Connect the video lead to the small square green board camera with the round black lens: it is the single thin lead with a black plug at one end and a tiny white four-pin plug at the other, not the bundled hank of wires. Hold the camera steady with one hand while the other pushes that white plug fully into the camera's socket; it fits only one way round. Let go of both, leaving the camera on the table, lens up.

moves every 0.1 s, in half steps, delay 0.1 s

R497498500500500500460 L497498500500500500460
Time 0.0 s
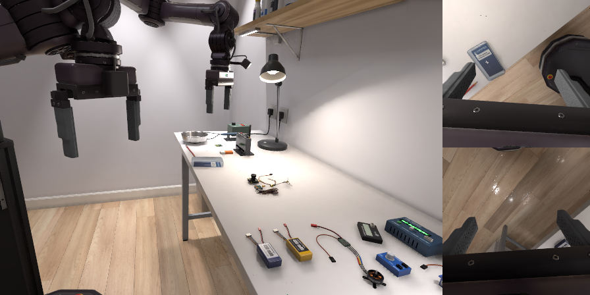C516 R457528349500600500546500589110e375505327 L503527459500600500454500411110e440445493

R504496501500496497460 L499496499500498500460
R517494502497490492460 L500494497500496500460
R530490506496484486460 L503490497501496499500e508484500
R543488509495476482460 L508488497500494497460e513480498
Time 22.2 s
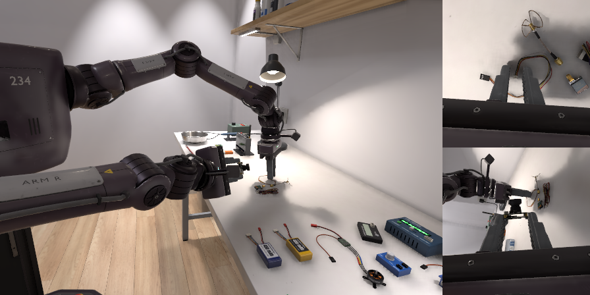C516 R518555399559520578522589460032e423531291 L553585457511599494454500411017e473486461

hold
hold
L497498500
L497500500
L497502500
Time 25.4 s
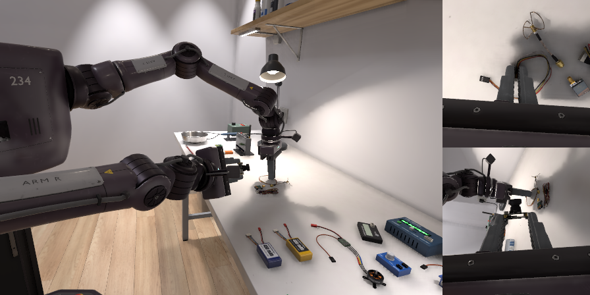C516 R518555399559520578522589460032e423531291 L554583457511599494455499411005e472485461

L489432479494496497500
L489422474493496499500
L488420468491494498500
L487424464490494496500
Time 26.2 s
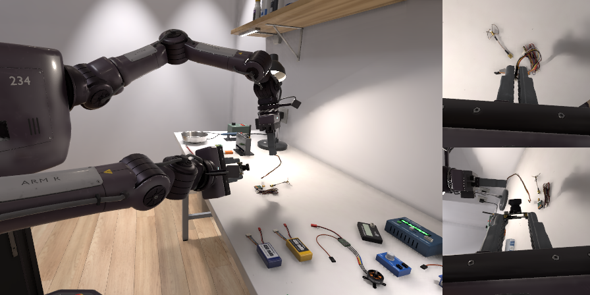C516 R518555398559520578522589461032e423531291 L548557438518596480464488407005e461477470

L473474419483490495500
L475474418483490495500
L475476418483488492500
L475474418483488492500
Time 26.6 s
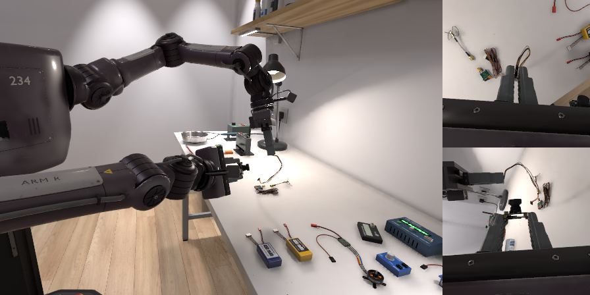C516 R518555398559520578522589460032e423531291 L543551420525592470471478407005e458480476

L475474418481490494500
L473474419481490494500
L470482432486492495500
L465490449488494495500
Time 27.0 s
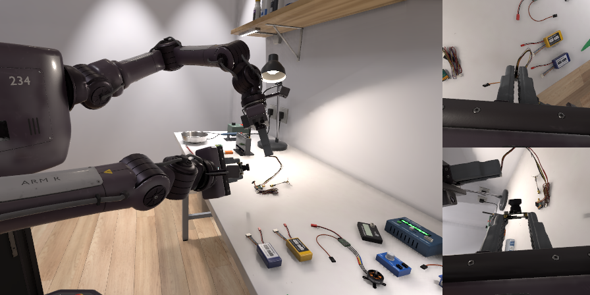C516 R518555398559520578522589460032e423531291 L537547403532587461477467408005e457483478

L460502472e494532519
L459510492e493536520
L462512501e491524516
L469508502500500500500
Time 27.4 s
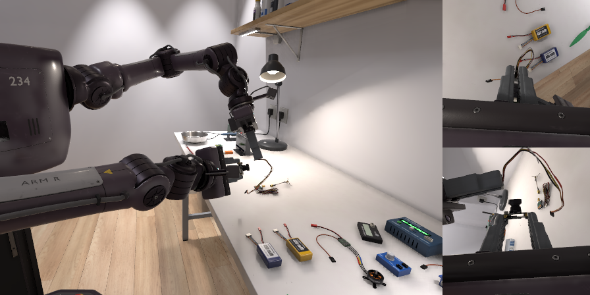C516 R518555399559520578522589460032e423531291 L529548400533585459478465409005e454490483

L477506501
L486504501
L492500500
hold
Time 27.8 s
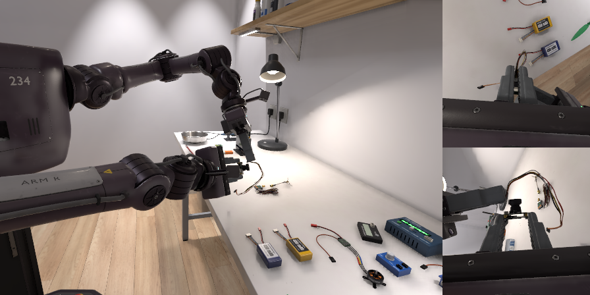C516 R518555399559520578522589460032e423531291 L526550400533585459478465409005e453492484

hold
hold
hold
hold
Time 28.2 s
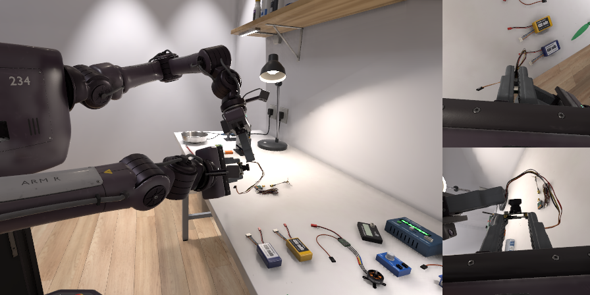C516 R518555399559520578522589460032e423531291 L526550400533585459478465409005e453492484

L500498500
hold
L497498500
hold
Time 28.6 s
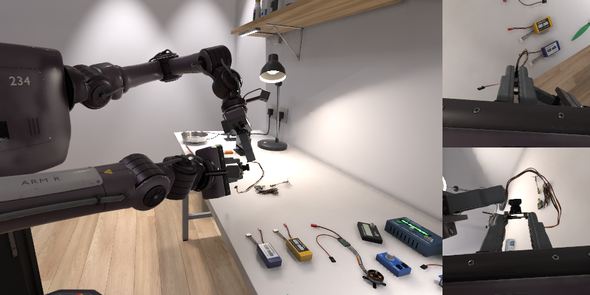C516 R518555399559520578522589460032e423531291 L526550400533585459478465409005e453492484

hold
hold
hold
hold
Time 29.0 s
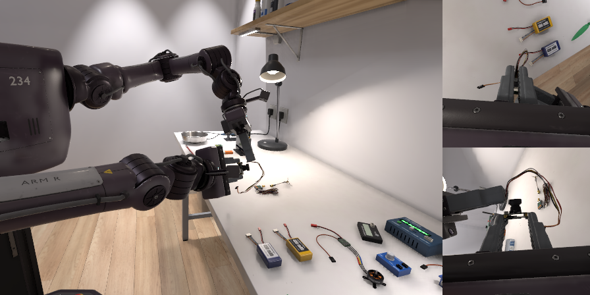C516 R518555399559520578522589460032e423531291 L526550400533585459478465409005e453492484

hold
L493500499
L487500499
L484500499
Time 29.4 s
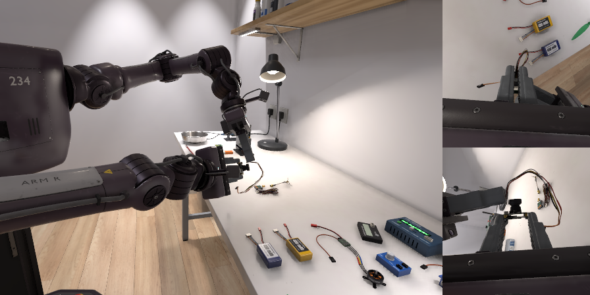C516 R518555399559520578522589460032e423531291 L525550400533585459478465409005e453493485

L487500499
L490500499
hold
hold
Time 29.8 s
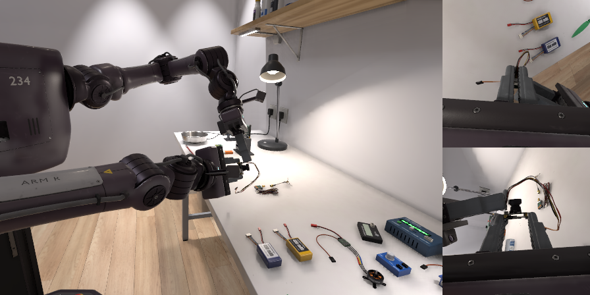C516 R518555399559520578522589460032e423531291 L524550400533585459478465409005e453495485

hold
L497500500
hold
hold
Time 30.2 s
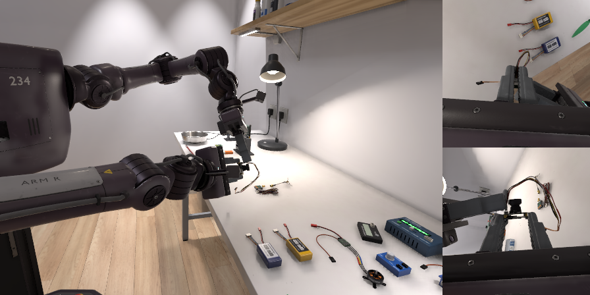C516 R518555399559520578522589460032e423531291 L524550400533585459478465409005e453495485

hold
L494500500
L493500502
L493498502
L492498500
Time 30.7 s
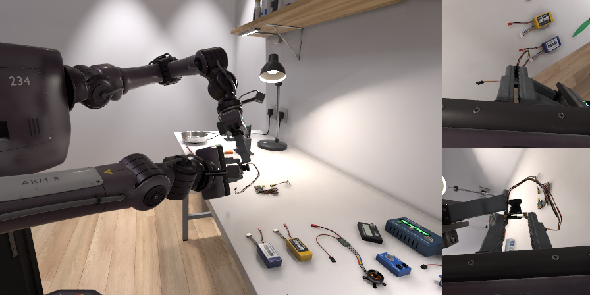C516 R518555399559520578522589460032e423531291 L523551400533585459478465409005e452496486

hold
L494500500
hold
hold
